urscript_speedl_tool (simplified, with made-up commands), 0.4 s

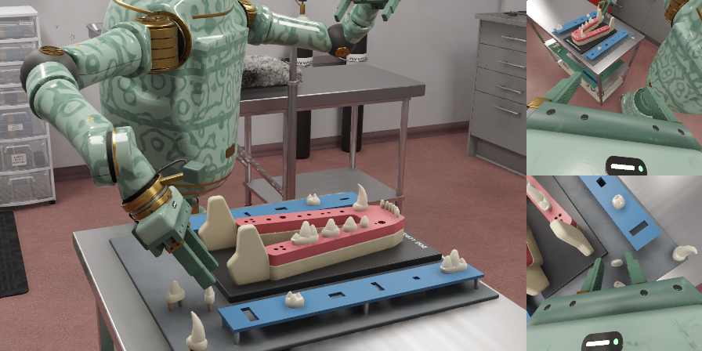R -78 461 928, 58 81 0, -2 1 -100, 39. L 230 189 1705, -42 54 -73, -84 8 54, 110. Base. Camera 531, 0 32 95, 100 -1 0

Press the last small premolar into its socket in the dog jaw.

right: speedl(in_tool([-0.014, 0.000, 0.029, -0.04, 0.05, 0.07]), a=5)
right: rq_move(165)
left: speedl(in_tool([0.000, 0.000, 0.000, 0.00, 0.00, 0.00]), a=5)
left: rq_move(0)
set_base([0.000, 0.000, 0.000])
